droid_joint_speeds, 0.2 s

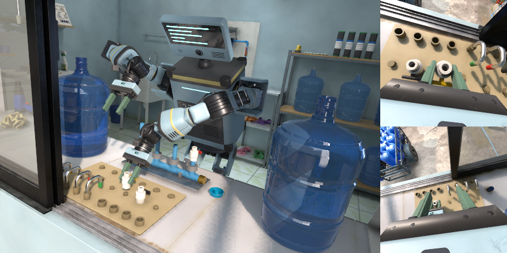R joints 143 30 -108 105 71 -70 81, 600 -120 344, 67 0 -74, -1 -100 0, 60. L joints 117 0 -123 81 49 -59 105, 612 -29 81, 66 -1 -75, 0 -100 1, 36. Torso joints 425. Base. Camera 1329 619 608, -84 -46 -29, -50 86 10

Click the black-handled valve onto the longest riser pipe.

[-0.03, -0.01, -0.02, -0.01, -0.02, 0.02, 0.01, 0.46, 0.35, 0.31, 0.05, 0.36, 0.21, 0.00, -0.14, 1.00, 0.009, 0.000, 0.000, 0.00]
